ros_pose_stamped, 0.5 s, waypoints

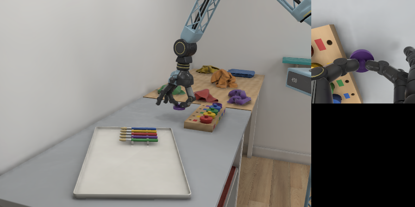R 552 -387 78, 4 -5 -100, 69 -72 6, 11, tips 0 -20 158, 30 97 175, 0 14 160, -30 94 176. Base. Camera 962 1181 510, -18 -95 -25, -98 18 4
pose: {position: {x: 0.5518, y: -0.3867, z: 0.0778}, orientation: {x: 0.927, y: 0.373, z: 0.012, w: 0.029}}
gripper: {position: 0.0112}
thumb: {thumb_x: 0.0000, thumb_y: -0.0202, thumb_z: 0.1576}
index: {index_x: 0.0303, index_y: 0.0974, index_z: 0.1750}
middle: {middle_x: 0.0000, middle_y: 0.0143, middle_z: 0.1602}
ring: {ring_x: -0.0303, ring_y: 0.0945, ring_z: 0.1761}
base: {forward: 0.0000, left: 0.0000, turn_left: 0.000}

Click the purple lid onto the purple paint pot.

pose: {position: {x: 0.4169, y: -0.4564, z: 0.0869}, orientation: {x: 0.890, y: 0.455, z: 0.011, w: 0.024}}
gripper: {position: 0.0000}
thumb: {thumb_x: 0.0000, thumb_y: -0.0160, thumb_z: 0.1555}
index: {index_x: 0.0303, index_y: 0.0941, index_z: 0.1763}
middle: {middle_x: 0.0000, middle_y: 0.0072, middle_z: 0.1559}
ring: {ring_x: -0.0303, ring_y: 0.0950, ring_z: 0.1761}
